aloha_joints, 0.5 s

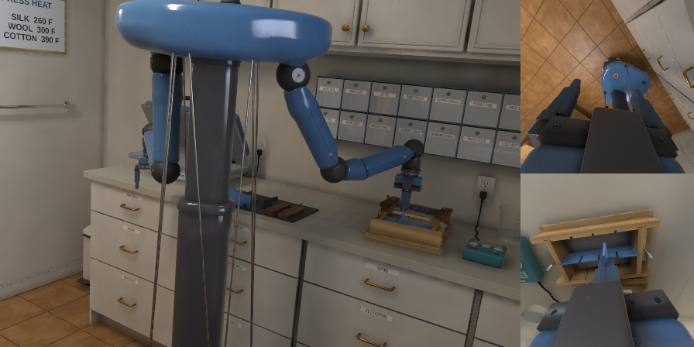R joints 66 25 87 0 -112 129, 281 -667 135, 1 0 -100, 25 97 0, 3. L joints 30 -14 127 0 -113 -15, 300 342 92, 0 0 -100, 26 -97 0, 94. Torso joints 824. Base. Camera -1530 -348 591, 97 13 -21, 15 -99 9
[0.525, -0.248, 2.213, 0.001, -1.966, -0.262, 1.00, 1.153, 0.432, 1.521, 0.006, -1.954, 2.245, 0.03, 0.824, 0.000, 0.000, 0.000]

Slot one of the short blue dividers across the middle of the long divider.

[0.524, -0.249, 2.214, 0.001, -1.966, -0.262, 1.00, 1.204, 0.450, 1.485, -0.001, -1.938, 2.242, 0.00, 0.824, 0.000, 0.000, 0.000]
